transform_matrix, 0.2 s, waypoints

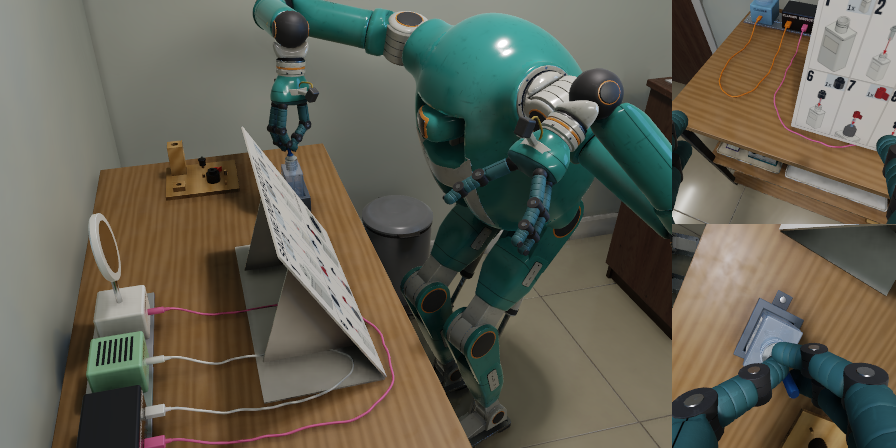R 450 -117 955, 13 14 -98, 95 25 16, 0, tips 0 -5 144, 12 0 143, -12 8 147. L 393 434 1056, 79 4 -61, 3 -100 -3, 126, tips 0 75 145, 12 -74 147, -12 -74 147. Base. Camera 932 1006 1542, -39 -74 -55, -88 47 -2
right matrix: -0.269 0.954 0.131 0.450 0.957 0.250 0.144 -0.117 0.105 0.164 -0.981 0.955; gripper: 0.000; thumb: 0.000 -0.005 0.144; index: 0.012 0.000 0.143; middle: -0.012 0.008 0.147
left matrix: 0.607 0.027 0.794 0.393 -0.006 -0.999 0.039 0.434 0.795 -0.029 -0.606 1.056; gripper: 0.126; thumb: 0.000 0.075 0.145; index: 0.012 -0.074 0.147; middle: -0.012 -0.074 0.147
base: 0.000 0.000 0.000

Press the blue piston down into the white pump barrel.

right matrix: -0.269 0.954 0.131 0.449 0.957 0.250 0.144 -0.116 0.105 0.164 -0.981 0.955; gripper: 0.001; thumb: 0.000 0.013 0.134; index: 0.012 -0.009 0.138; middle: -0.012 -0.011 0.137
